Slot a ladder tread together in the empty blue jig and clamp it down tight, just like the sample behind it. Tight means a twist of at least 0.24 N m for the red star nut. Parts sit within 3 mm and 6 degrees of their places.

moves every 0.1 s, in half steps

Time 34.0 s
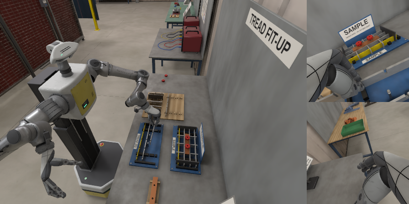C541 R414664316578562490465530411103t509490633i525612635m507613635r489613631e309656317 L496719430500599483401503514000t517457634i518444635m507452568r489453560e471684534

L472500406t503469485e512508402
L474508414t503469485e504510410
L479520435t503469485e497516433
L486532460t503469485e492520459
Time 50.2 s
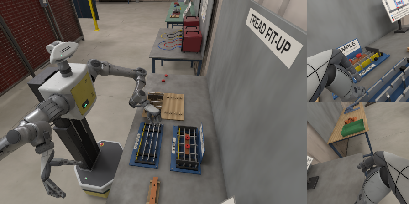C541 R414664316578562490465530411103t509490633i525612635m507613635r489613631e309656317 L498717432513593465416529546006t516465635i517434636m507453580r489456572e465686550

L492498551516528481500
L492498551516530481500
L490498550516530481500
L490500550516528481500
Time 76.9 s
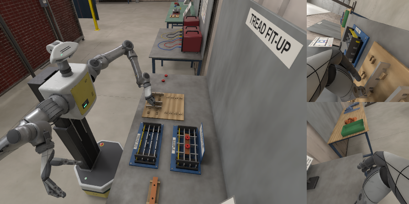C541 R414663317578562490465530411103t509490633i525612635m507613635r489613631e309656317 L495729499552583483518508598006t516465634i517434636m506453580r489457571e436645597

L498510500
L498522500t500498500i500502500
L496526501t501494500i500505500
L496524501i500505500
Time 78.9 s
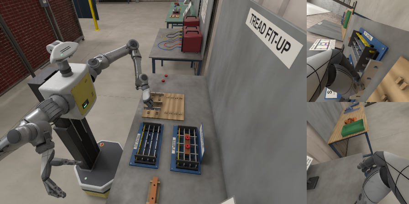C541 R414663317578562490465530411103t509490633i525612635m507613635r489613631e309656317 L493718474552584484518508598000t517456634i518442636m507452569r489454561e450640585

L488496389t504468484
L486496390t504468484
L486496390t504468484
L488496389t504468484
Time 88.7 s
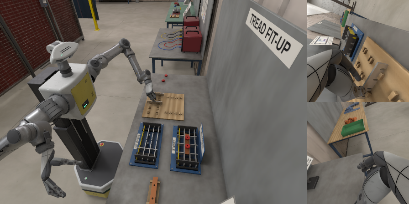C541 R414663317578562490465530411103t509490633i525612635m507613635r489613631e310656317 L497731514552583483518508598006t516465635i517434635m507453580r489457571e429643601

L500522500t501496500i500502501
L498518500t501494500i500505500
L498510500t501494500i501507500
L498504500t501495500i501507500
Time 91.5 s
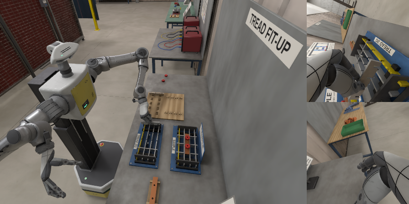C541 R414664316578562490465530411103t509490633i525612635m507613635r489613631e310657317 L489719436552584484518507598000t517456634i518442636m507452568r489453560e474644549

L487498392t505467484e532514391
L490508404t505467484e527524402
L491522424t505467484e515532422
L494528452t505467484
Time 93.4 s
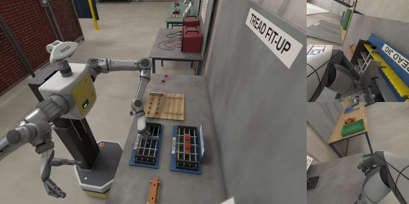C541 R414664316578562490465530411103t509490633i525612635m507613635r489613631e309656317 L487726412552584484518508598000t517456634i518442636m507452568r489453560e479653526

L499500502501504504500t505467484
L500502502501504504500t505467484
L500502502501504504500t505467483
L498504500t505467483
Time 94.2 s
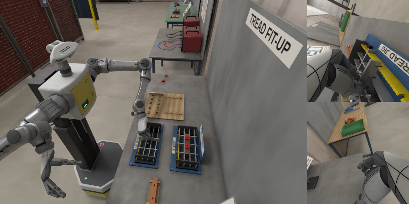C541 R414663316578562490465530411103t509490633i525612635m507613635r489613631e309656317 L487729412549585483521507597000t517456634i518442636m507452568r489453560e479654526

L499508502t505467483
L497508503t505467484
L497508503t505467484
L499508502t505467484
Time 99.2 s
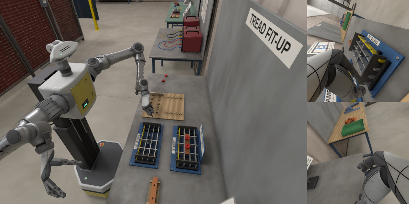C541 R414663317578562490465530411103t509490633i525612635m507613635r489613631e309656317 L492719463551584483520508598006t516465634i517433636m507453580r489456571e462641571

L510500611
L511500609500498500500
L510502611
L510502611
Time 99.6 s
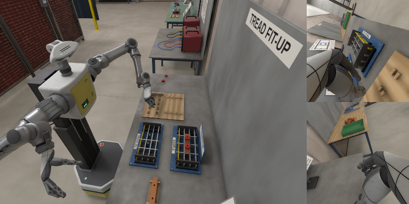C541 R414663317578562490465530411103t509490633i525612635m507613635r489613631e309656317 L495719486551584483520508598006t516465634i517433636m507453580r489456571e447637588

L509500609
L509500609500498500500
L509500609
L509500609
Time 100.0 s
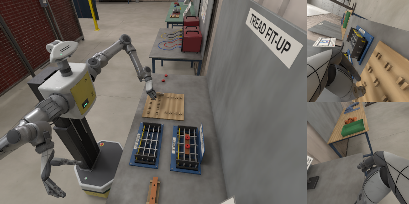C541 R414663317578562490465530411103t509490633i525612635m507613635r489613631e309656317 L498719509552584483519508598006t516465634i517433636m507453580r489456571e433633598

L509500607
L509500607
L509504607500498500500
L508508605
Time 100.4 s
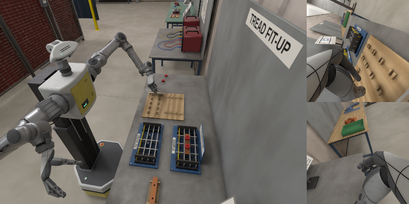C541 R414663317578562490465530411103t509490633i525612635m507613635r489613631e309656317 L500719532552584483519509598006t516465634i517433636m507453580r489456571e422630602

L508522587
L505538561
L502542532
L501534512
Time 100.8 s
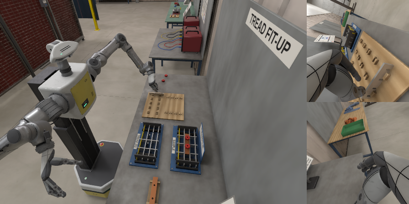C541 R414663317578562490465530411103t509490633i525612635m507613635r489613631e309656317 L502727544552584482519509598006t516465634i517433636m507453580r489456571e420632604

L498520500
hold
hold
hold
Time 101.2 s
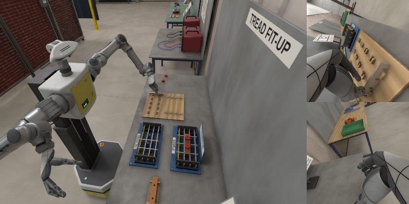C541 R414663317578562490465530411103t509490633i525612635m507613635r489613631e309656317 L502729544552584483518508598006t516465634i517433636m507453580r489456571e421634604

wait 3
L498498499
hold
L500498498
hold
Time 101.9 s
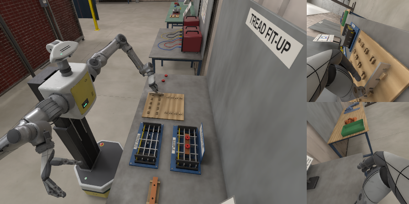C541 R414663317578562490465530411103t509490633i525612635m507613635r489613631e309656317 L502728544552584483518508598006t516465634i517433636m507453580r489456571e421634603

hold
L496506501
L496514501500500498500
L498520500
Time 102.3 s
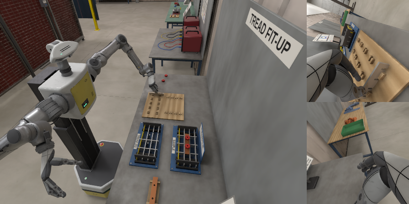C541 R414663317578562490465530411103t509490633i525612635m507613635r489613631e309656317 L502730544552584483518509598006t516465634i517433636m507453580r489456571e422635603

L498524499t500499500i500503500
L498520500t501496500i501506500
L496514501t501495500i501506500
L498508499t501495500i501506500
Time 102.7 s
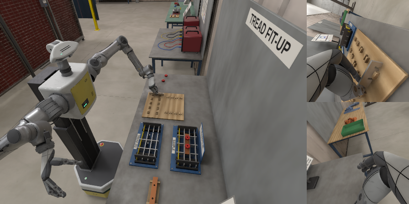C541 R414663317578562490465530411103t509490633i525612635m507613635r489613631e309656317 L502735544552583483518509598000t516462634i517438636m507453580r489456571e423637603

Lt501496500i501506500
L498500500t501496500i501505499
Lt500495498i501508497
Lt502482493i503519492m500500497r500500497
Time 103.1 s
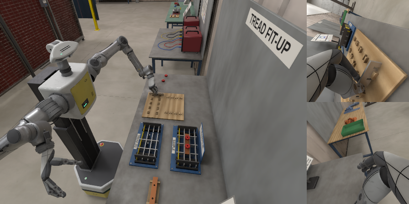C541 R414663317578562490465530411103t509490633i525612635m507613635r489613631e309656317 L502735543552583483518509598000t517459635i518442636m507453580r489456571e423638603

Lt504471486i506530484
L498496500t504468484i507532482m500500496r500500497
L498484500t504468484i507532482m500500497r500500497
L498468499t504469485m500500497r500500497
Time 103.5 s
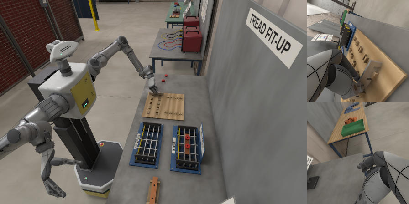C541 R414663317578562490465530411103t509490633i525612635m507613635r489613631e309656317 L502734544552583483519508598000t517458634i518443635m507453576r489456567e423637603

L497442495t504469485m500500497r500500497
L496422484t504469485m500500497r500499497
L493432450t504469485m500500497r500499497
L491456416t504469485m500500497r500499497
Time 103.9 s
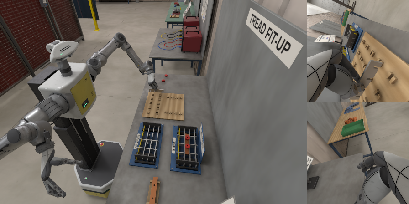C541 R414663317578562490465530411103t509490633i525612635m507613635r489613631e309656317 L501721539553583483518508598000t517458634i518443635m507453572r489455563e419631604

L490480395500500500500t504469485m500500497
L488492389t504469485m500499497r500499498
L489496391t504469485
L487496392t504469485r500499499
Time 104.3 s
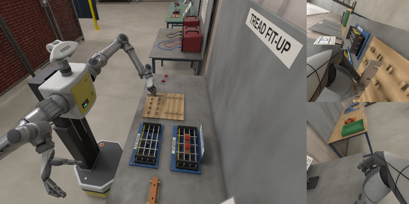C541 R414663317578562490465530411103t509490633i525612635m507613635r489613631e309656317 L499719516552584484518508598000t517458634i518443635m507452568r489454560e427633600

L487496392t504469485
L486496390t504469485
L488498389t503469485
L488498389t503469485
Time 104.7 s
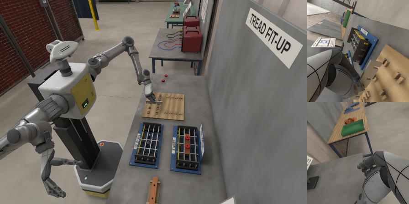C541 R414663317578562490465530411103t509490633i525612635m507613635r489613631e309656317 L496719492552584484518508598000t517458634i518443635m507452568r489454560e441637592

L487498392t503469485
L487496392t503469485e569534439
L487496392t503469485e569532431
L487498392t503469485
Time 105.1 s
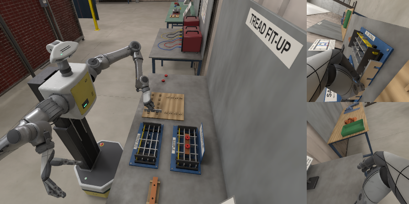C541 R414663317578562490465530411103t509490633i525612635m507613635r489613631e309656317 L494719468552584484518508598000t517458634i518443635m507452568r489454560e457642579

L488496389t503469485
L488496389t503469485
L487500392t503469485
L488502398t503469485
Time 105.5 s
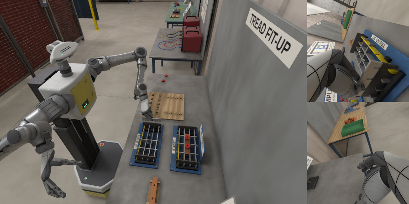C541 R414664316578562490465530411103t509490633i525612635m507613635r489613631e309656317 L491719444552584484518508598000t517458634i518443635m507452568r489454560e470647559

L490512412t503469485
L491524432t503469485
L494530462t503469485
L498526486t503469485
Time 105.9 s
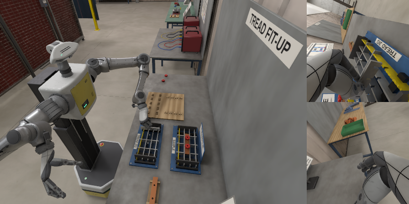C541 R414664316578562490465530411103t509490633i525612635m507613635r489613631e309656317 L489724429552584484518508598000t517458634i518443635m507452568r489454560e475654544

L500516500t503469485e500514494
Lt503469485
Lt503469485
Lt503469485
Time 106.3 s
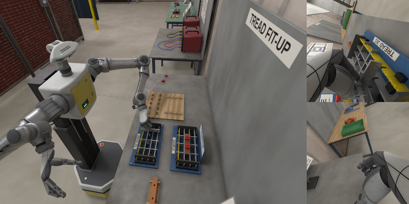C541 R414664317578562490465530411103t509490633i525612635m507613635r489613631e309656317 L489726429552583483518508598000t517458634i518443635m507452568r489454560e475656544

Lt503469485
Lt503469485
Lt503469485
L497496505t503469485
Lt503469485
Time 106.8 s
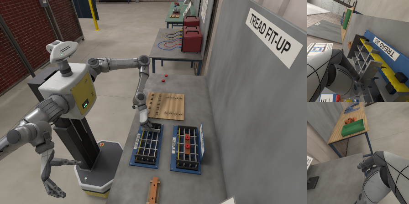C541 R414664316578562490465530411103t509490633i525612635m507613635r489613631e309656317 L489726429552583483518508598000t517458634i518443635m507452568r489454560e475656544

Lt503469485
L499498502t503469485
Lt503469485
L499500502499502502500t503469484
L499500502497502505500t503469484
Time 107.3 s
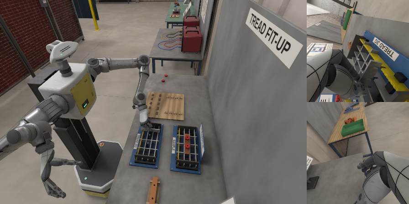C541 R414664316578562490465530411103t509490633i525612635m507613635r489613631e309656317 L489726429551584482519509598000t517458634i518443635m507452568r489454560e475656544

L499502502497502503500t503469485
L499506502t503469485
L499508502498500500500t503469485
L498508500t503469485
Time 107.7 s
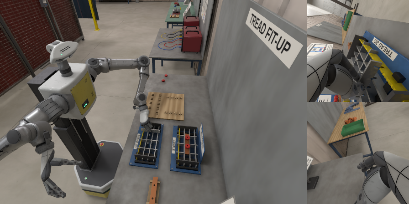C541 R414664316578562490465530411103t509490633i525612635m507613635r489613631e309656317 L489728429550584481519511598000t517458634i518443635m507452568r489454560e475658545

L499508502t503469485
L497508503t503469485
L497508503t503469485
L497508503t503469485
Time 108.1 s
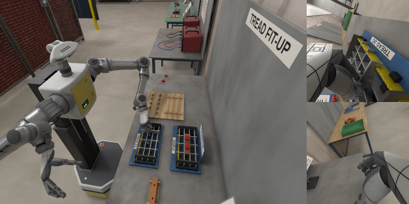C541 R414664316578562490465530411103t509490633i525612635m507613635r489613631e309656317 L489730429550584481519511598000t517458634i518443635m507452568r489454560e474661545

L499508502t503469485
L498508500t503469485
L496508501t503469485
L497508503t503469485
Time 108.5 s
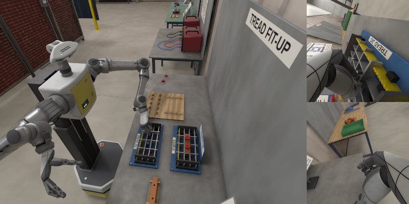C541 R414664316578562490465530411103t509490633i525612635m507613635r489613631e309656317 L489732428550584481519511598000t517458634i518443635m507452568r489454560e474663545

L499508504t503469485
L499508504t503469485
L499508504t503469485
L497508505t503469485
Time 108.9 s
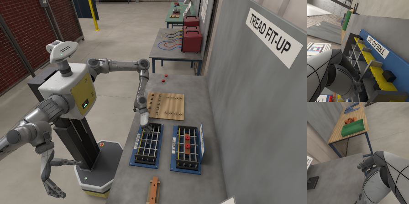C541 R414664316578562490465530411103t509490633i525612635m507613635r489613631e309656317 L489735429550584481519511598000t517457634i518443635m507452568r489454560e474665545

L497506503t503469485
Lt503469485
Lt503469485
Lt503469485
Lt503469485
Rm500499500 Lt503469485
Ri497500500m499484499r500491501 Lt503469485
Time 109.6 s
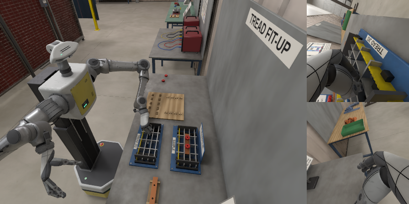C541 R414664316578562490465530411103t509490633i525612635m506611635r489613631e309656317 L489735429550584481519511598000t517458634i518443635m507452568r489454560e474666545

Ri494500500m498457486r499460495 Lt503469485
Ri493500499m500443461r500435467 Lt503469485
Ri495500499m501457450r501446447 Lt503469485
Rm502481464r502476454 Lt502469485
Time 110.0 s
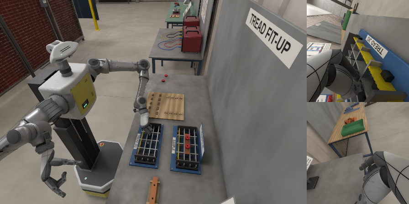C541 R414664316578562490465530411074t509490633i517612634m506549589r489543588e309656317 L489735429550584481519511598000t517458634i518443635m507452568r489454560e474666545

Rr501496477 Lt502469485
Rm500499495r500499492 Lt502469485
Rm500500498r500501495 Lt502469485
Rr500501496 Lt502469485
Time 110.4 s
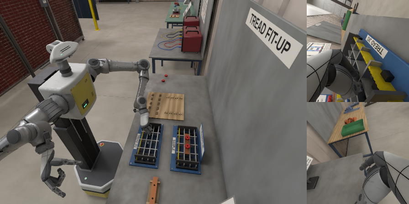C541 R414664316578562490465530411073t509490633i517612634m506547580r489543573e309656317 L489735429550584481519511598000t517458634i518443635m507452568r489454560e474666545

Lt502469485
Lt502469485
Lt502469485
Lt502469485
Lt502469485
Lt502469485
Lt502469485
Rt500503500i499497501 L497500503t502472487i506530484
R504500499t501506501i500490502 Lt501487495i503514494
R513506495t501508500i500488501 Lt500501500i500499500
